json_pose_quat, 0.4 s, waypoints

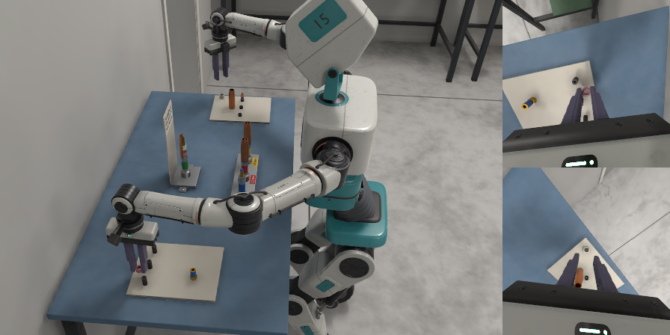R 543 -530 961, 0 0 -100, -67 -74 0, 35. L 552 478 883, 1 0 -100, 100 3 1, 20. Base. Camera 78 1370 2008, 13 -77 -62, -98 -18 1
{"right": {"position": [0.543, -0.530, 0.961], "rotation": [0.002, -0.934, 0.358, 0.000], "gripper": 0.035}, "left": {"position": [0.552, 0.478, 0.883], "rotation": [0.002, 0.695, 0.719, 0.002], "gripper": 0.020}, "base": [0.000, 0.000, 0.000]}

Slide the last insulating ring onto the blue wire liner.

{"left": {"position": [0.531, 0.444, 0.965], "rotation": [0.001, 0.778, 0.628, 0.002], "gripper": 0.010}}
